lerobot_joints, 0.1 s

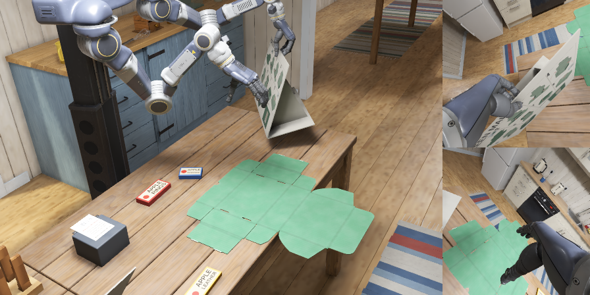R joints -55 39 40 108 -32 -98 -3, 489 -68 338, 0 0 -100, 100 0 0, 96, tips 15 -12 123, 21 106 124, 4 106 125, -13 107 122, -28 104 102. L joints 58 67 -56 74 59 -97 8, 517 395 332, -36 -11 -93, -93 -5 36, 0, tips 15 -42 124, 23 -56 124, 1 -51 124, -12 -48 120, -27 -52 109. Torso joints 705. Base. Camera 799 -1385 959, -25 83 -50, 96 26 -6
{"right_j1.pos": -54.7, "right_j2.pos": 39.4, "right_j3.pos": 39.9, "right_j4.pos": 108.3, "right_j5.pos": -32.3, "right_j6.pos": -97.9, "right_j7.pos": -3.2, "right_grip.pos": 100, "right_thumb_x.pos": 14.9, "right_thumb_y.pos": -12.0, "right_thumb_z.pos": 123.1, "right_index_x.pos": 21.1, "right_index_y.pos": 105.6, "right_index_z.pos": 124.2, "right_middle_x.pos": 3.9, "right_middle_y.pos": 106.3, "right_middle_z.pos": 125.3, "right_ring_x.pos": -12.6, "right_ring_y.pos": 106.7, "right_ring_z.pos": 121.6, "right_little_x.pos": -28.2, "right_little_y.pos": 104.3, "right_little_z.pos": 102.2, "left_j1.pos": 58.4, "left_j2.pos": 67.3, "left_j3.pos": -56.1, "left_j4.pos": 74.2, "left_j5.pos": 59.2, "left_j6.pos": -96.6, "left_j7.pos": 8.0, "left_grip.pos": 0, "left_thumb_x.pos": 15.2, "left_thumb_y.pos": -42.0, "left_thumb_z.pos": 123.7, "left_index_x.pos": 22.9, "left_index_y.pos": -55.8, "left_index_z.pos": 124.4, "left_middle_x.pos": 1.4, "left_middle_y.pos": -51.2, "left_middle_z.pos": 124.4, "left_ring_x.pos": -12.3, "left_ring_y.pos": -47.8, "left_ring_z.pos": 119.9, "left_little_x.pos": -27.2, "left_little_y.pos": -51.9, "left_little_z.pos": 109.3, "t1.pos": 704.6, "forward.pos": 0.0, "left.pos": 0.0, "turn_left.pos": 0.0}

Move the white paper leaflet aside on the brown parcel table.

{"right_j1.pos": -54.6, "right_j2.pos": 39.5, "right_j3.pos": 39.9, "right_j4.pos": 108.4, "right_j5.pos": -32.3, "right_j6.pos": -98.0, "right_j7.pos": -3.3, "right_grip.pos": 100, "right_thumb_x.pos": 14.9, "right_thumb_y.pos": -12.0, "right_thumb_z.pos": 123.1, "right_index_x.pos": 21.1, "right_index_y.pos": 105.6, "right_index_z.pos": 124.2, "right_middle_x.pos": 3.9, "right_middle_y.pos": 106.3, "right_middle_z.pos": 125.3, "right_ring_x.pos": -12.6, "right_ring_y.pos": 106.7, "right_ring_z.pos": 121.6, "right_little_x.pos": -28.2, "right_little_y.pos": 104.3, "right_little_z.pos": 102.2, "left_j1.pos": 55.4, "left_j2.pos": 67.2, "left_j3.pos": -56.3, "left_j4.pos": 75.0, "left_j5.pos": 55.0, "left_j6.pos": -95.7, "left_j7.pos": 22.6, "left_grip.pos": 0, "left_thumb_x.pos": 9.3, "left_thumb_y.pos": -74.3, "left_thumb_z.pos": 105.2, "left_index_x.pos": 20.0, "left_index_y.pos": -38.8, "left_index_z.pos": 116.4, "left_middle_x.pos": 5.3, "left_middle_y.pos": -39.2, "left_middle_z.pos": 117.4, "left_ring_x.pos": -11.3, "left_ring_y.pos": -43.1, "left_ring_z.pos": 117.5, "left_little_x.pos": -27.1, "left_little_y.pos": -51.9, "left_little_z.pos": 109.3, "t1.pos": 704.3, "forward.pos": -0.1, "left.pos": -0.1, "turn_left.pos": 0.0}
